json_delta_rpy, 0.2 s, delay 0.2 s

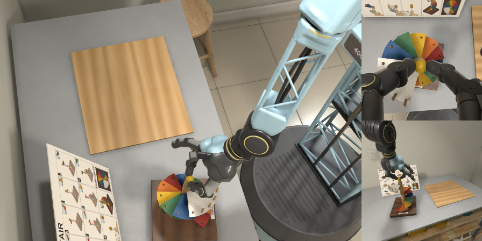R 693 -1 295, 45 -18 -88, -32 -95 3, 13, tips 0 -21 175, 30 95 176, 0 15 178, -30 95 176. Camera 987 344 1433, -27 -39 -88, -88 47 6

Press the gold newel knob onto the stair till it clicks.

{"arm": {"position": {"x": -0.6, "y": -0.2, "z": -6.0}, "grip": 0.00}}
